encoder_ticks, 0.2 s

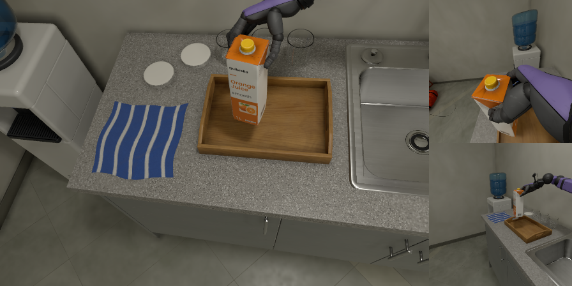R joints 7 32 78 -50 -46 82, 677 128 1234, 18 74 -65, 97 -25 -2, 62, tips 15 13 123, 20 91 122, 2 89 123, -13 88 119, -29 100 99. Torso joints 542. Base. Camera 635 582 1727, 16 -45 -88, -99 -13 -11
2127,2413,2934,1484,1522,2976,62,15,13,123,20,91,122,2,89,123,-13,88,119,-29,100,99,542,0,0,2048

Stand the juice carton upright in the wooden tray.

2161,2443,2799,1506,1604,2886,47,20,53,109,21,78,123,4,73,121,-12,85,119,-29,100,99,542,0,0,2048
